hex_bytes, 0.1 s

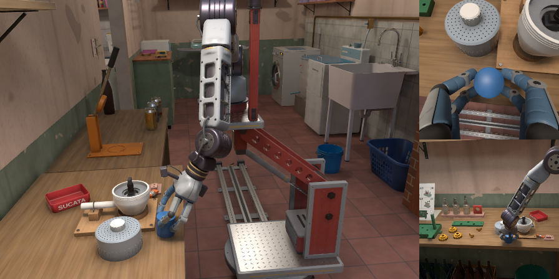R -133 532 802, -54 84 -11, -20 0 98, 40, tips 19 -28 146, 18 28 146, -18 28 146, -18 -27 146. Camera 577, -1 35 94, 100 3 0

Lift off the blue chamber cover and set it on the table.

80B8007F08008008009AA8017C680080083A8058008388008007BF800
